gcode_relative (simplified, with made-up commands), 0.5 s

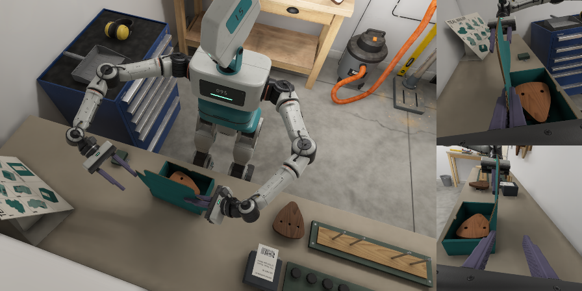R 604 -227 157, 21 86 -47, 97 -24 0, 59. L 590 23 158, -4 -88 -47, -100 4 0, 3. Base. Camera 908 228 1151, -50 -15 -85, -33 94 3

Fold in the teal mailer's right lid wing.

T1 G91 G1 X-23.6 Y71.3 Z0.4 A0.2 B0.1 C9.9 S59.6
T2 G91 G1 X0.0 Y0.0 Z0.0 A0.0 B0.0 C0.0 S1.4
